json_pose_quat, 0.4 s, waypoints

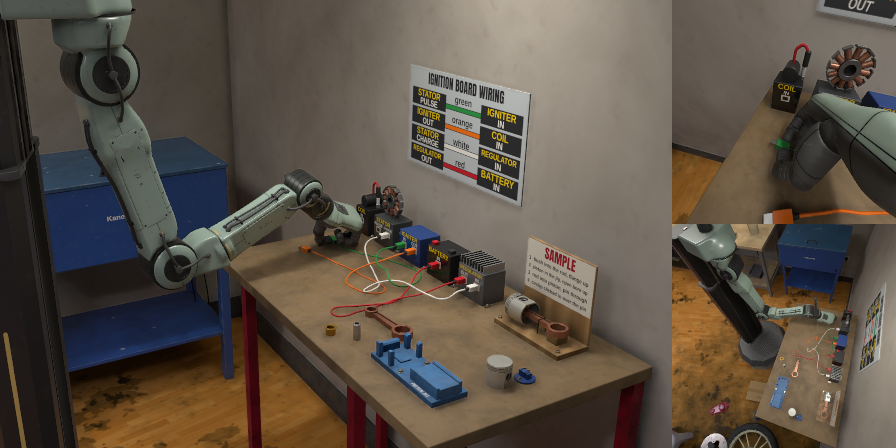R 571 315 -1, -8 44 -90, 97 22 3, 4, tips 22 39 128, 24 72 130, 8 53 89, -13 48 80. Base. Camera 217 -1505 734, 18 92 -35, 98 -19 0
{"arm": {"position": [0.571, 0.315, -0.001], "rotation": [0.170, -0.605, -0.763, -0.152], "gripper": 0.004, "thumb": [0.022, 0.039, 0.128], "index": [0.024, 0.072, 0.130], "middle": [0.008, 0.053, 0.089], "ring": [-0.013, 0.048, 0.080]}, "base": [0.000, 0.000, 0.000]}

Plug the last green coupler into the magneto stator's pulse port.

{"arm": {"gripper": 0.000, "thumb": [0.023, 0.049, 0.124], "index": [0.025, 0.063, 0.126], "middle": [0.009, 0.053, 0.087], "ring": [-0.013, 0.049, 0.078]}}
